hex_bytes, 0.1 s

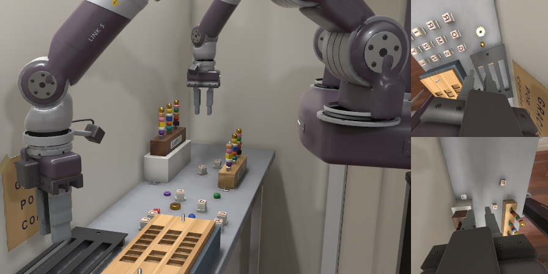R -1 262 1456, 1 100 0, 99 -1 -16, 26. L -221 308 676, 1 100 1, -71 0 70, 26. Base. Camera 424, 1 23 97, 100 -2 0

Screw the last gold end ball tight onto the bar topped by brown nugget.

7FC8007FE800800800B848B881187E80A809679BA5800800800
